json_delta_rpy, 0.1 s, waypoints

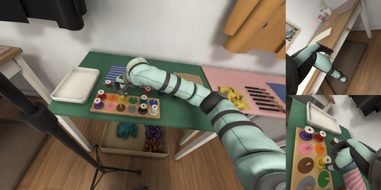R 605 -92 77, 0 0 -100, 92 38 0, 48, tips 13 9 105, 17 70 105, 3 70 105. L 432 529 167, 0 -1 -100, -71 -70 0, 81, tips 13 10 103, 18 -89 104, 3 -89 105. Base. Head -20 32. Camera 241 -29 485, 59 -29 -75, -32 -94 11

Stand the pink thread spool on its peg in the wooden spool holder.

{"right": {"position": {"x": 0.5, "y": -0.1, "z": 3.1}, "rotation": {"roll": 0.3, "pitch": -0.4, "yaw": 0.2}, "grip": 0.61, "thumb": {"thumb_x": -0.3, "thumb_y": -0.5, "thumb_z": 0.0}, "index": {"index_x": 0.0, "index_y": 0.2, "index_z": 0.0}, "middle": {"middle_x": 0.0, "middle_y": 0.1, "middle_z": 0.0}}, "left": {"position": {"x": -0.2, "y": -1.1, "z": 0.8}}, "base": {"forward": 0.0, "left": 0.1, "turn_left": 0.0}, "head": {"pan": 0.9, "tilt": 1.0}}
